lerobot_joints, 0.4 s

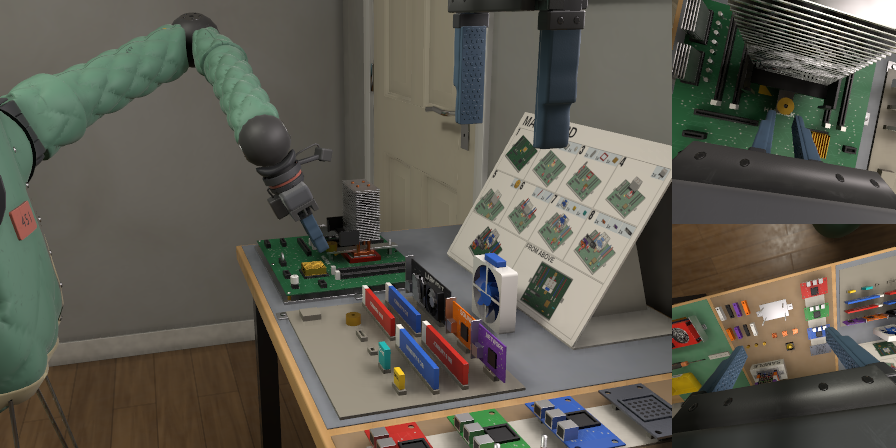R joints 0 112 19 105 -63 101 -158, 575 -590 364, 0 0 -100, 0 100 0, 110. L joints 115 46 -117 137 -112 71 94, 607 135 50, 43 0 -90, 0 -100 0, 24. Torso joints 499. Base. Camera 325 -1054 435, 25 93 -28, 97 -26 -2
{"right_j1.pos": 0.4, "right_j2.pos": 112.5, "right_j3.pos": 19.1, "right_j4.pos": 105.3, "right_j5.pos": -62.8, "right_j6.pos": 101.2, "right_j7.pos": -158.2, "right_grip.pos": 100, "left_j1.pos": 114.9, "left_j2.pos": 46.0, "left_j3.pos": -117.5, "left_j4.pos": 136.8, "left_j5.pos": -111.7, "left_j6.pos": 71.5, "left_j7.pos": 94.5, "left_grip.pos": 22, "t1.pos": 499.1, "forward.pos": 0.0, "left.pos": 0.0, "turn_left.pos": 0.0}

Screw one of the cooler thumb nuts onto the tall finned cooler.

{"right_j1.pos": 0.4, "right_j2.pos": 112.3, "right_j3.pos": 19.0, "right_j4.pos": 105.2, "right_j5.pos": -62.9, "right_j6.pos": 101.1, "right_j7.pos": -158.3, "right_grip.pos": 100, "left_j1.pos": 114.4, "left_j2.pos": 45.2, "left_j3.pos": -117.4, "left_j4.pos": 133.9, "left_j5.pos": -111.0, "left_j6.pos": 70.6, "left_j7.pos": 92.3, "left_grip.pos": 22, "t1.pos": 499.2, "forward.pos": -0.2, "left.pos": 0.4, "turn_left.pos": 0.1}
